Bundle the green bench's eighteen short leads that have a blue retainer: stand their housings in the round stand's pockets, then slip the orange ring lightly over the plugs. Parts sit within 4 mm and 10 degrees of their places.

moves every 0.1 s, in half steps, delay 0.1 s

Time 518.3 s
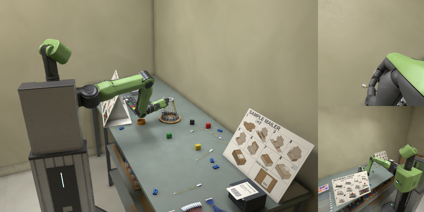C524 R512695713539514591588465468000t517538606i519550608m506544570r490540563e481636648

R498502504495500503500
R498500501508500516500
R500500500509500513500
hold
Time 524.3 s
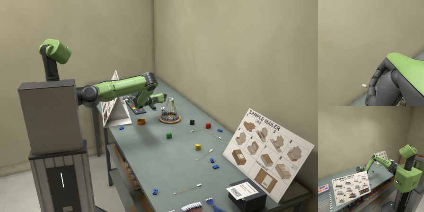C524 R508691721531526591594481473000t517538606i519550608m506544570r490540563e487635638

R513498472538508511500
R508498480529506507500
R506498487518504505500
R503502493509502503500
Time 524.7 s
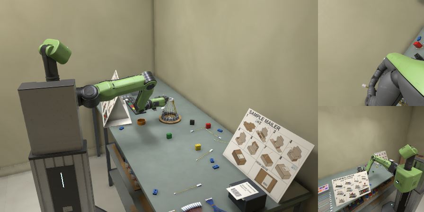C524 R511690716536504593593496464000t517538606i519550608m506544570r490540563e485634642

R501506494505500504500
R501508497503500505500
R501508497
R504506492497500492500
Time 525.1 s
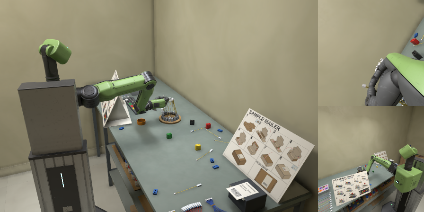C524 R511691714536500593593501464000t517538606i519550608m506544570r490540563e484635642

R505504489492502481500
R505504489493502478500
R506506491495502482500
R504506495490502485500
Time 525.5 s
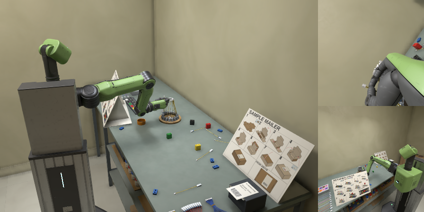C524 R512692713537500593593491464000t517538606i519550608m506544570r490540563e483635646

R500506500481502486500
R497506507473502482500
R496506508470502479500
R496506508471502481500
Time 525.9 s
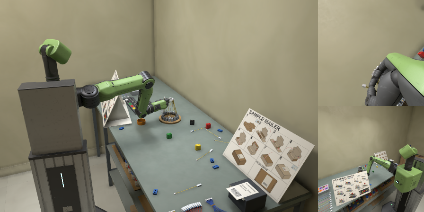C524 R513694712538507592590475465000t517538606i519550608m506544570r490540563e481636648

R496506508472502483500
R497504507476502485500
R496502505482502488500
R497502502499500506500
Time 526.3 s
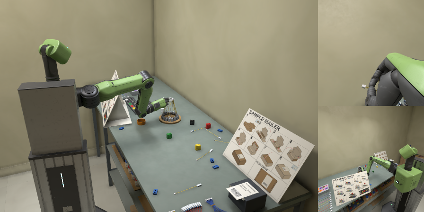C524 R512696714540519589586458470000t517538606i519551608m506544570r490540563e481636648

R498502501514498522500
R500502500515498519500
hold
hold
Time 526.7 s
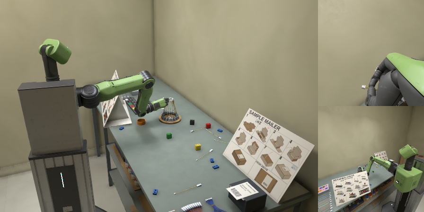C524 R512696714538520590589465470000t517538606i519551608m506544570r490540563e482635646

hold
hold
Rt500501500i500499500
Rt500499500i500501500
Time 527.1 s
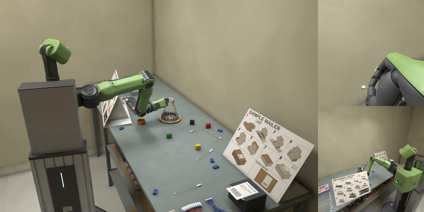C524 R512696714538520590589466470000t517538606i519551608m506544570r490540563e482635647

Rt500497500i500502500
Rt500496500i499504500
Rt500492501i498511500m500500501r500500501
Rt501495501i499510500m500500502r500500502
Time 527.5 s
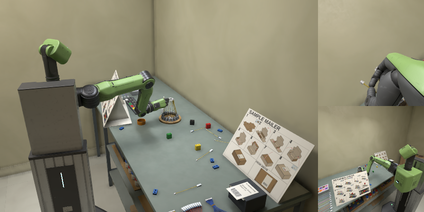C524 R512696714538520590589465470000t517536606i519552608m506544570r490540563e482635647

Rt500498500
Rm500500502r500500502
Rm500500502
Rr500500501
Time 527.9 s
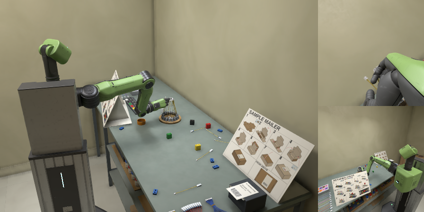C524 R512696714538520590589465470006t517532607i518562608m506544572r490540565e482635647

hold
R499500498t501500500m500500501
R496500486502502499500
R492498474503506498500
R492498469503508498500
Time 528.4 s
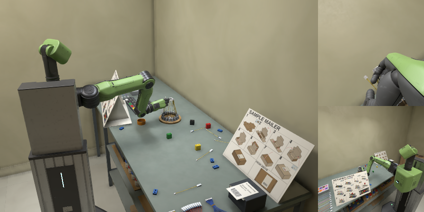C524 R511696712539519590588465469006t518532606i518562608m506544574r490540566e482636646

R491496468503508498500
R489490462508510497500
R490478456511514495500
R498458458518520495500
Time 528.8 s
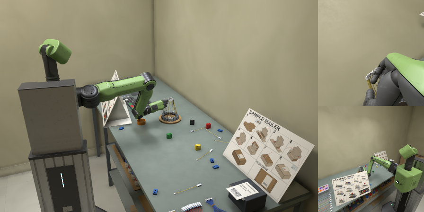C524 R509694705546515588585465461006t518532606i518562608m506544574r490540566e484637643

R513440462529524497500
R543434471540528500500
R572438481546528501500
R583444484550526503500
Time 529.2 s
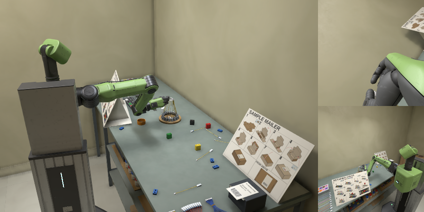C524 R516681697561495579576476439006t518532606i518562608m506544574r490540566e488638636

R581450480551524505500
R574456478550522507500
R570462475552520509500
R564468474553518508500
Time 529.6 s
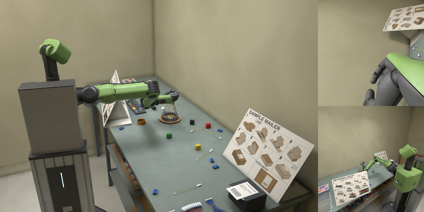C524 R533670692575472560564505423006t518532606i518562608m506544574r490540566e491643629

R560474475553516508500
R553482475553514508500
R548488475554512510500
R545496477554512510500
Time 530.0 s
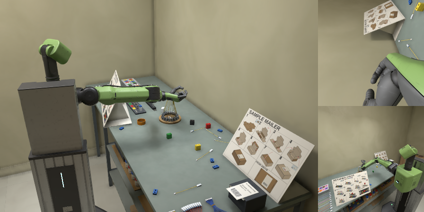C524 R545665687582458540555535424006t518532606i518562608m506544574r490540566e492649625

R542500480552512509500
R537504480552512509500
R533508485553510508500
R528514488555510507500
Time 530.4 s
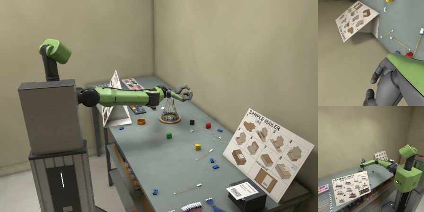C524 R555665681588454511544570443006t518532606i518562608m506544574r490540566e491655624

R523518492553510508500
R519520497553510508500
R516522502553510508500
R512524507553510508500
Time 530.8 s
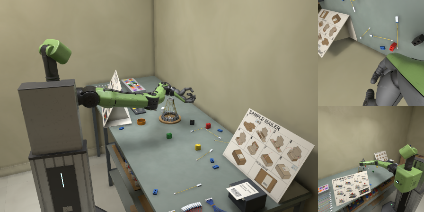C524 R560669678590459486536589473006t518532606i518562608m506544574r490540566e489660627

R508526512553512508500
R505526516553512508500
R502526521553512508500
R498526526553512508500
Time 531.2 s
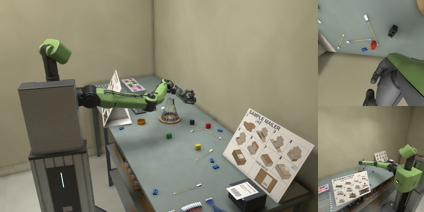C524 R562675679590472467530595503006t518532606i518562608m506544574r490540566e487664631

R494524530553514508500
R490522535553514508500
R488520539553514508500
R484518542552514509500
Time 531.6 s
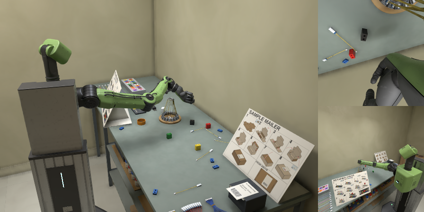C524 R560682686587498450526587542006t518532606i518562608m506544574r490540566e483667637

R482516545552516509500
R478512550553516511500
R476508554553516511500
R474504558551516512500
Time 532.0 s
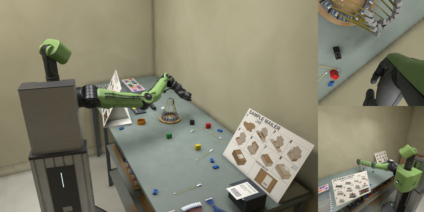C524 R556686694580521444527570566006t518532606i518562608m506544574r490540566e480667644

R470500560551518512500
R469494561551518512500
R465492564550518515500
R464486565549520516500
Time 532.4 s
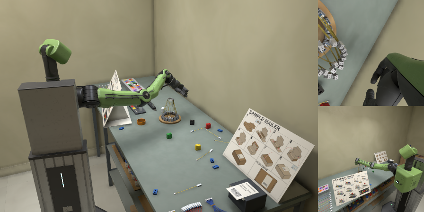C524 R549687709568552449533540585006t518532606i518562608m506544574r490540566e476665651

R461482564549520516500
R459476565549520516500
R458472566548520518500
R456468565548522521500
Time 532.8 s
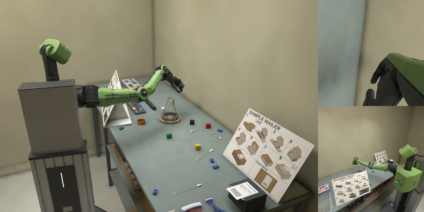C524 R540684723554576464543513589006t518532606i518562608m506544574r490540566e471662657

R454464564548522521500
R454460561545522521500
R454458557542520520500
R462462547537518519500
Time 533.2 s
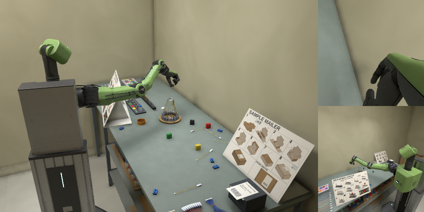C524 R529676737536592485557491582006t518532606i518562608m506544574r490540566e467658663

R469468537527514516500
R484482520515508509500
R494494506
hold
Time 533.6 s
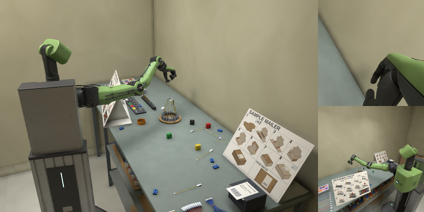C524 R524671744526597499565484574006t518532606i518562608m506544574r490540566e464655666

hold
B500500496
B500500486
R500500500 B500500471
R503500498 B500500455
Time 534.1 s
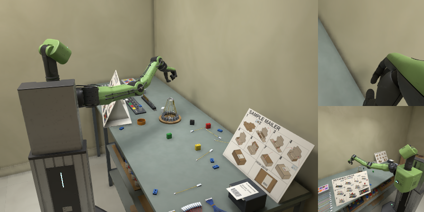C524 R526671742526596498566484573006t518532606i518562608m506544574r490540566e466656664

R505500496 B500500443
B500500434
R502498499 B500500429
B500500427
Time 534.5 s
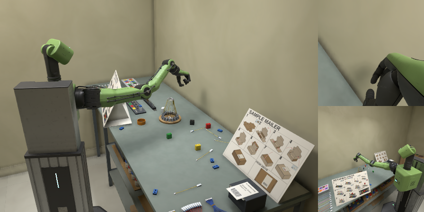C524 R551672715526596494577484562006t518532606i518562608m506544574r490540566e479655649

R500498497 B500500429
B500500434
R497498500 B500500443
B500500454
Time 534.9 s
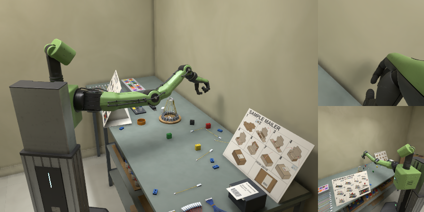C524 R574671679524597489587484547006t518532606i518562608m506544574r490540566e492655625

R497500505 B500500468
B500500483
R497500505
hold
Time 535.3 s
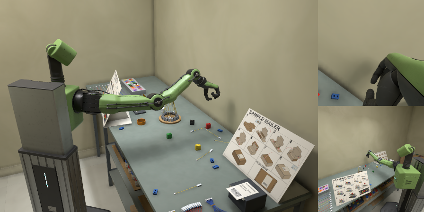C524 R585671654522597487592484536006t518532606i518562608m506544574r490540566e496655612

hold
R498500499
hold
hold
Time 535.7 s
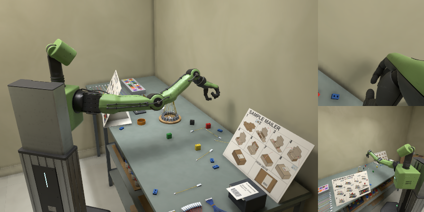C524 R585671654523596487592483536006t518532606i518562608m506544574r490540566e496655612

hold
R500510500e500510500
R500526500e500526500
R500542500e500540500
R499552502e500548500
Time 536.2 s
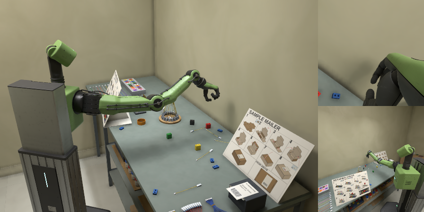C524 R585674654523596486592483536006t518532606i518562608m506544574r490540566e496658612

R498552499e500550500
R498548499e500548500
R498544499e500546500
R500544500e500544500
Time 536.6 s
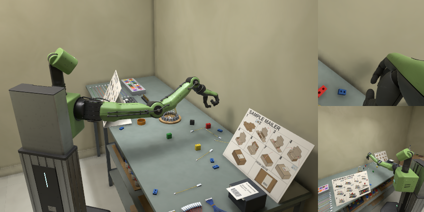C524 R585685654522596486592484535006t518532606i518562608m506544574r490540566e496668612

R500536500e500540500
R498518499e500526500
hold
hold
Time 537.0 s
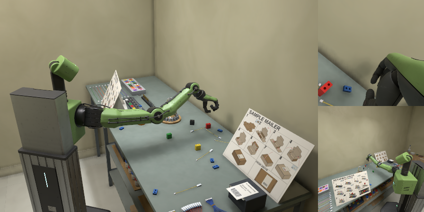C524 R585692654522596486592484536006t518532606i518562608m506544574r490540566e496677612

hold
hold
Rt500499500
Rt500497500i500502499
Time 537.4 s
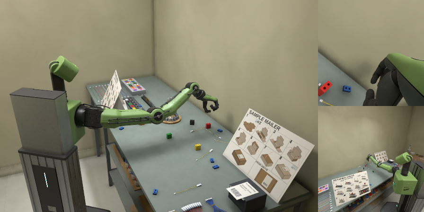C524 R585692654522596486592484535006t518532606i518562608m506544574r490540566e496676612

hold
hold
Ri499501500
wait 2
R501528507504504505500
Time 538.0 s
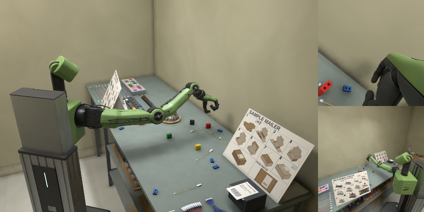C524 R585692654522596486592484536010t518529606i518565607m506544574r490540566e496676612

R500560516508508511500
R499586522509510516500
R494598524510512519500
R488598521511512517500
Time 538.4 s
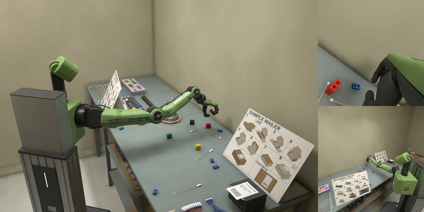C524 R585703657515598490595489531010t518529606i518565607m506544574r490540566e495676615

R487588516507510513500
R491572509503506506500
R495558504
R500542500501502498500
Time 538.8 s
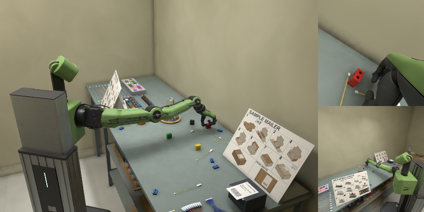C524 R582722660504600494597497523010t518529606i518565607m506544574r490540566e493677618

R500530500
R500520500499500497500
R498514499
hold
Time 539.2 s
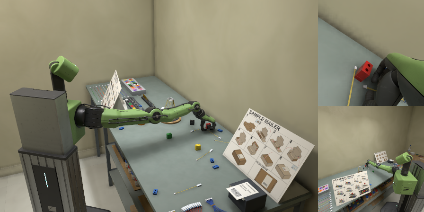C524 R582730660505600494597496523010t518529606i518565607m506544574r490540566e493680618

R500506500
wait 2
R502502501t500504501i501496501
R502500501
Ri501495500
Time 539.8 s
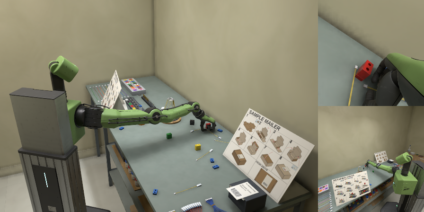C524 R582730660506600495597495523009t518530606i518564608m506544574r490540566e493680618

R500500500500500500500t500503500i500495500
Ri500495500
Ri500495500
Rt500502500i501495500
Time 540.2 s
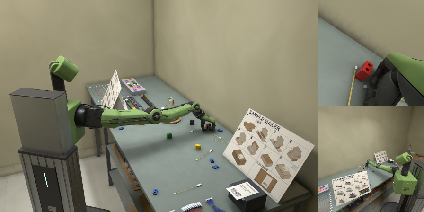C524 R582730660506600495597495523001t518535606i518558608m506544574r490540566e493680618

Rt500503500i501495500
hold
Rt500503500i500497500
Rt500503500
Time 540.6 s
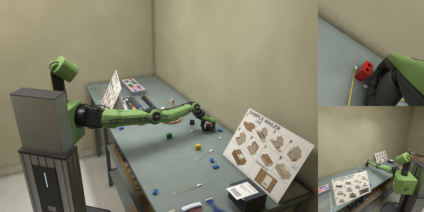C524 R582730660506600495597495523000t518537606i519553608m506544574r490540566e493680618

Rt500504500
Rt500500499
Rt500501499i500498499m500500499r500500499
Rm500500498r500500498
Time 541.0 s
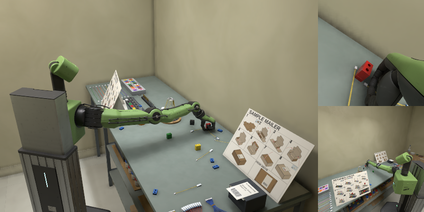C524 R582729661506600495597495523000t518539607i519552608m506544574r490540566e493680618

Rt500502499m500500497
Rr500500498
R500494500m500500498
R500486500
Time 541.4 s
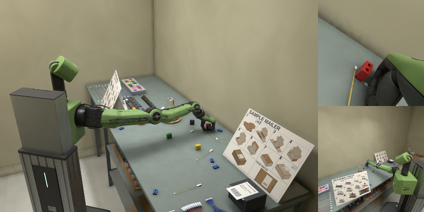C524 R582730660506600495597495523000t518538606i519551608m507544572r490540564e493680618

R500478500
R500474500501500503500
R500464500
R500450500
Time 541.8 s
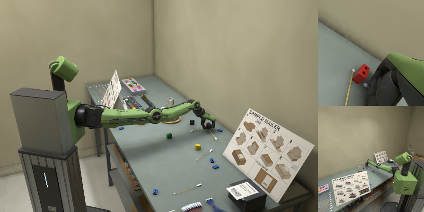C524 R582727661506600495597496523000t518539606i519551608m507544571r490540563e493678618

R500432500502498501500
R499420497502496501500
R502422488491488495500
R504436477480480487500
